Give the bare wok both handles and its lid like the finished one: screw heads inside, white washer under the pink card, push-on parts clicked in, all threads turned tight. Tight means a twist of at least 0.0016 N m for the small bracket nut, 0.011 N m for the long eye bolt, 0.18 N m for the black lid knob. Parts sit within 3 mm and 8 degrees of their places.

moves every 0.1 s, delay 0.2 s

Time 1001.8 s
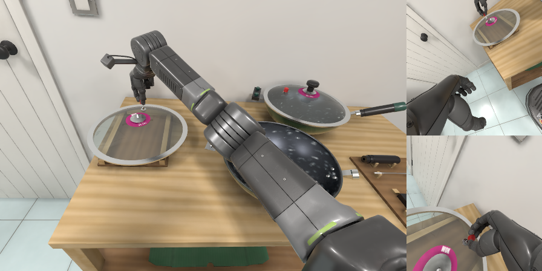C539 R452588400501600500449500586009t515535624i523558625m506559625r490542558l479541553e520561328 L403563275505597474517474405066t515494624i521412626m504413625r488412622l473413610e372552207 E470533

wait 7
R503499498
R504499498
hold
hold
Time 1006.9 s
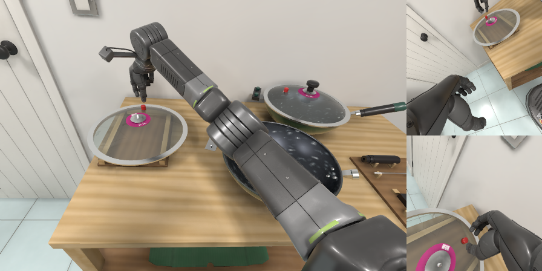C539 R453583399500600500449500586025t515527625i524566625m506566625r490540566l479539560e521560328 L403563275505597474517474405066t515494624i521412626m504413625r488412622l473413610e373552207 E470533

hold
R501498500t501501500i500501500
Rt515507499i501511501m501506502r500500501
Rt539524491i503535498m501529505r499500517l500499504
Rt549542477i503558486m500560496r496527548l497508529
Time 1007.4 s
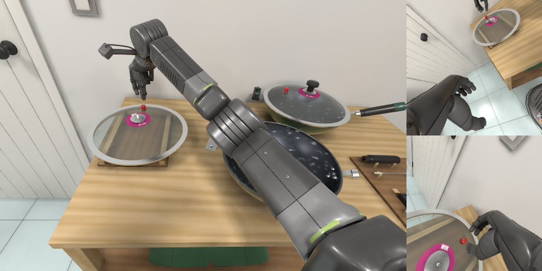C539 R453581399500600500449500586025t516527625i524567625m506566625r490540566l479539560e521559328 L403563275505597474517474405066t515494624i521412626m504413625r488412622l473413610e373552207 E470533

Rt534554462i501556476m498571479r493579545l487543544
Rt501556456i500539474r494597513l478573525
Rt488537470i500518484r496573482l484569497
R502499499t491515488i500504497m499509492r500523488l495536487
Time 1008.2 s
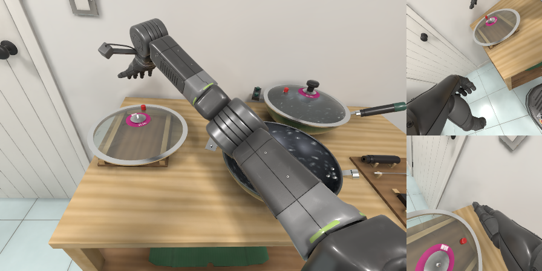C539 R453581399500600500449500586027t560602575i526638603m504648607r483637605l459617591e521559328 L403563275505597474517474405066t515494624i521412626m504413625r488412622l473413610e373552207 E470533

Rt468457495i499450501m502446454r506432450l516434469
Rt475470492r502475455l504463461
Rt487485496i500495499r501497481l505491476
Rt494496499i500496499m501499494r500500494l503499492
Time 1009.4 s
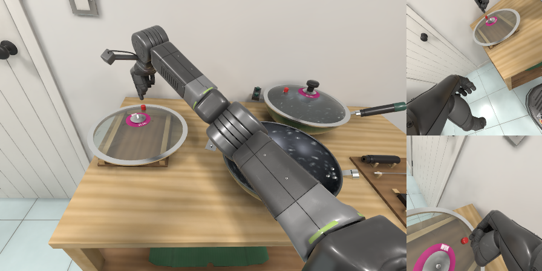C539 R453586400500600500449500586000t521544580i517548625m507543575r490540566l478539559e521561328 L403563275505597474517474405066t515494624i521412626m504413625r488412622l473413610e373552207 E470533

R501503499
R501503499
hold
hold
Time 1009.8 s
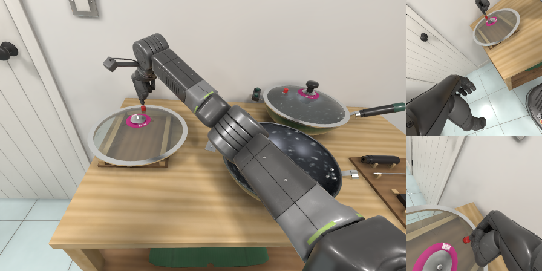C539 R453590400500600500449500586000t521544580i517547624m507543575r490540566l478539559e522563329 L403564275505597474517474405066t515494624i521412626m504413625r488412622l473413610e372553207 E470533

hold
hold
R502501499
R502504499
R502506499
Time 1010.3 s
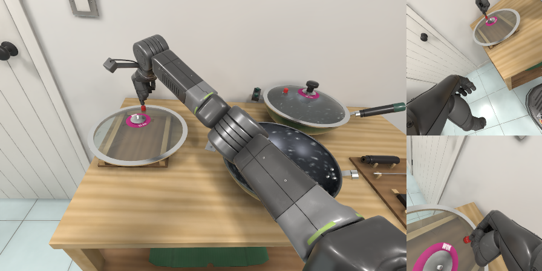C539 R453590400500600500449500586000t521544580i517547624m507543575r490540566l478539559e522563329 L403564275505597474517474405066t515494624i521412626m504413625r488412622l473413610e372553207 E470533

R502508499
R502511500i500502501
R502514500
R503516500
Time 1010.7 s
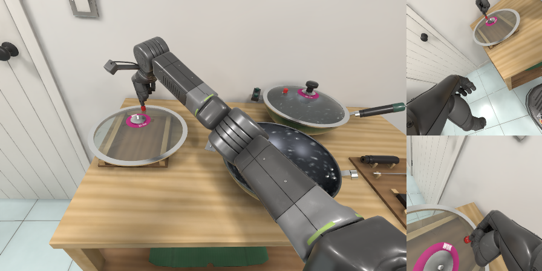C539 R453591400499600501449499586000t521544580i517546624m507543575r490540566l478539559e522564329 L403564275505597474517474405066t515494624i521412626m504413625r488412622l473413610e372553207 E470533

R503519499i499503501
R503521499
R503522498i499505502
R503523498i499506502
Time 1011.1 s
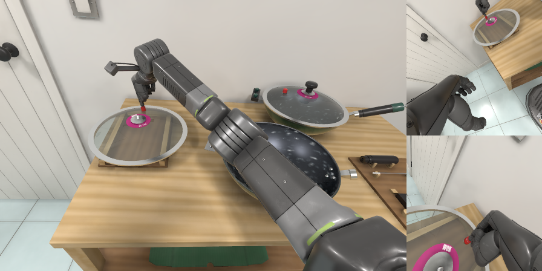C539 R455590403499600502449497586000t521544580i518545623m507543575r490540566l478539559e524564330 L404563277505597474516474405066t515494624i521412626m504413625r488412622l473413610e373552210 E470533

R503523499497501498500
R503524499i499506502
Ri499507502
Ri498508503
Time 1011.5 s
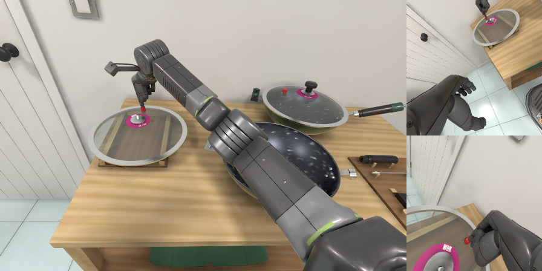C539 R454590403498600502450497586000t521544580i518545623m507543575r490540566l478539559e524564331 L404563277505597474516474405066t515494624i521412626m504413625r488412622l473413610e373552210 E470533

hold
hold
R503525499i498509503
hold
hold
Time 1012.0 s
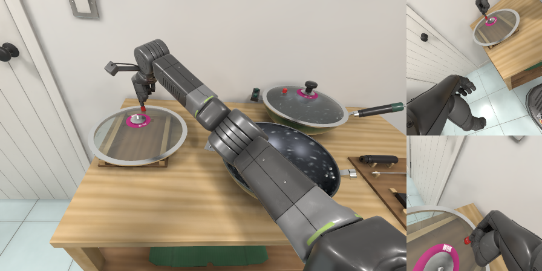C539 R454590403498600503450497587000t521544580i518546624m507543575r490540566l478539559e524564331 L404563277505597474516474405066t515494624i521412626m504413625r488412622l473413610e373552210 E470533

R503526499
hold
hold
R503527499i498510503
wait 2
Ri498511503
R503528499i498510503
Ri498511503
Ri498511503
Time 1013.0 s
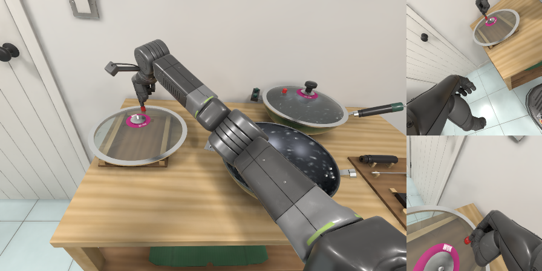C539 R454590403498600503450496586000t521544580i517546624m507543575r490540566l478539559e524565331 L404563277505597475516474405066t515494624i521412626m504413625r488412622l473413610e373552210 E470533

hold
Ri498511503
R503528500i498512503
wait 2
R503520500
R503512500i498513503
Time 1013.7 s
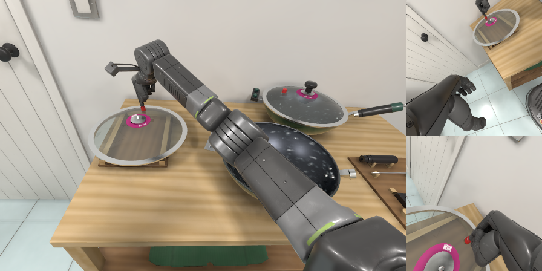C539 R454590403498600503450496586000t521544580i517547624m507543575r490540566l478539559e524565331 L404563277505597475516474405066t515494624i521412626m504413625r488412622l473413610e373552210 E470533

R502501500
R502489500i498512503
R502475500
R502464498i500501500
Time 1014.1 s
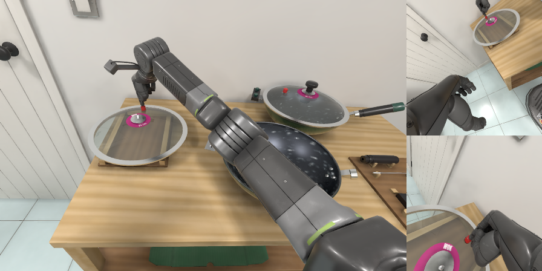C539 R455590402499600501450499587000t521544580i517549625m507543575r490540566l478539559e524563330 L404563277505597474516474405066t515494624i521412626m504413625r488412622l473413610e373552210 E470533

R502470497i501493498
R502483498i501491498
R501493500
hold
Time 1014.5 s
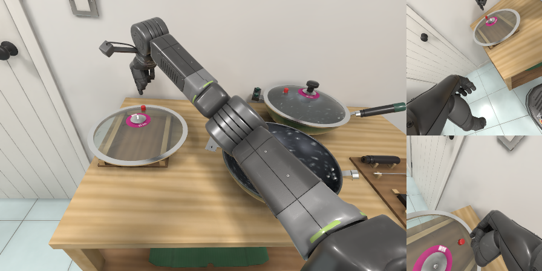C539 R453579400500600500450500586000t521544580i517552626m507543575r490540566l478539559e520557328 L403563275505597474517474405066t515494624i521412626m504413625r488412622l473413610e373552206 E470533

hold
hold
hold
hold
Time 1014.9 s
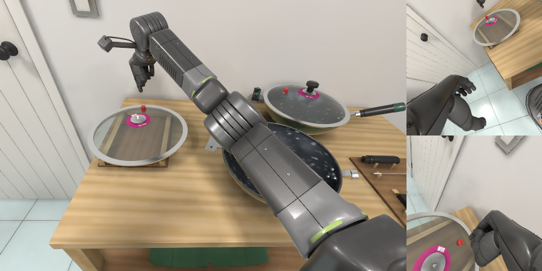C539 R453578400500600500450500586000t521544580i517548625m507543575r490540566l478539559e520555328 L403564275505597474517474405066t515494624i521412626m504413625r488412622l473413610e373552207 E470533

R502501500
R502502500
hold
R501500499
hold
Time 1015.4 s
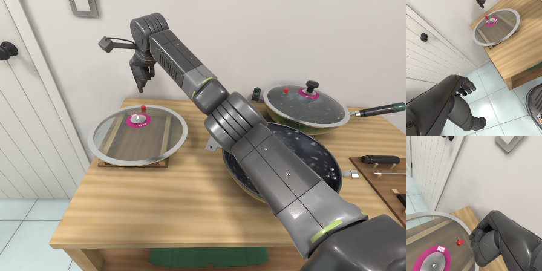C539 R454578400500600500450500586000t521544580i517548625m507543575r490540566l478539559e520556328 L403564275505597474517474405066t515494624i521412626m504413625r488412622l473413610e372553207 E470533

hold
R501503499
R502507498
R502512498
R502515498
R502516498
